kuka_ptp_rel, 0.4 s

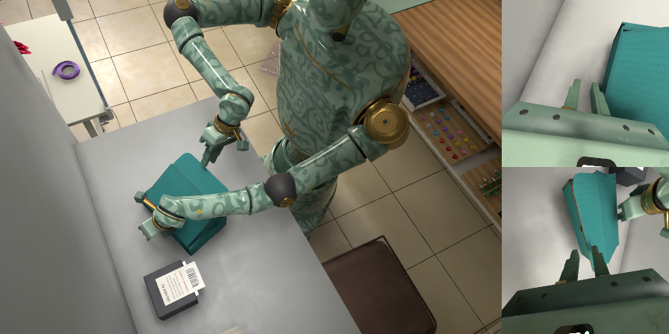R joints 109 14 -101 114 93 -92 28, 470 18 181, 47 12 -87, 85 21 49, 24. L joints 66 -3 -20 45 54 -96 -32, 691 81 58, 28 -26 -92, -95 -24 -22, 20. Torso joints 291. Base. Camera 688 478 1117, -30 -36 -88, -85 51 8

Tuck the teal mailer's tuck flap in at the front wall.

R: PTP_REL {A1 -0.82, A2 -5.22, A3 1.47, A4 -19.06, A5 32.80, A6 -6.20, A7 -17.16}
L: PTP_REL {A1 -1.05, A2 0.09, A3 0.07, A4 2.16, A5 0.18, A6 -1.30, A7 1.14}
